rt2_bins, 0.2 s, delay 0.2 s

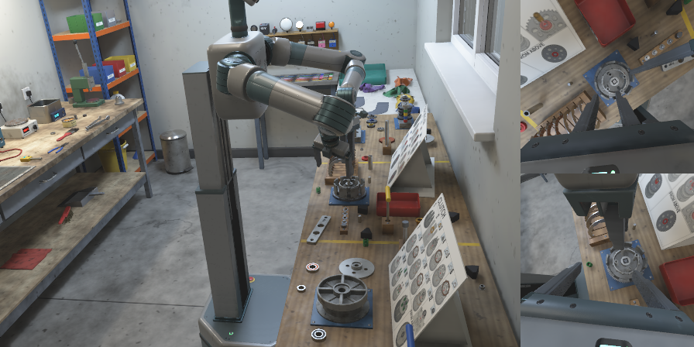R 390 -30 141, 0 49 -87, 90 -38 -21, 121. L 444 42 153, 1 -10 -99, -46 -88 9, 40. Base. Camera 543 -1889 953, -22 89 -40, 98 20 -10

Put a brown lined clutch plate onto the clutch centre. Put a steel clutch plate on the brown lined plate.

0 132 160 116 144 111 149 13 124 162 139 115 141 171 61 128 128 128
